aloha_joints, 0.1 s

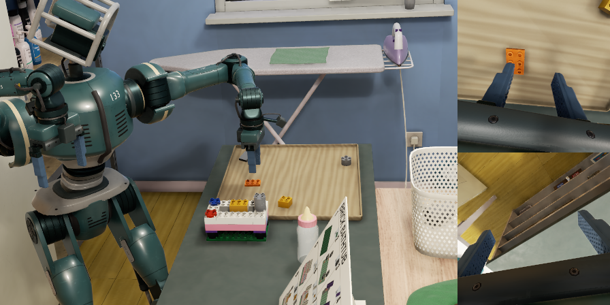R joints -31 139 51 93 130 -94 18, 433 -249 326, 1 0 -100, -35 94 0, 110. L joints 103 94 -104 127 -91 89 71, 312 390 86, 0 0 -100, 61 -79 1, 50. Torso joints 368. Base. Camera 1776 -779 945, -74 54 -40, 62 78 -7
[1.792, 1.635, -1.809, 2.220, -1.590, 1.560, 1.239, 0.45, -0.550, 2.421, 0.882, 1.628, 2.269, -1.633, 0.311, 1.00, 0.368, 0.000, 0.000, 0.000]

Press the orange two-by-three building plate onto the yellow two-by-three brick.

[1.785, 1.730, -1.847, 2.242, -1.628, 1.542, 1.295, 0.45, -0.549, 2.422, 0.882, 1.628, 2.268, -1.632, 0.311, 1.00, 0.368, 0.000, 0.000, 0.000]
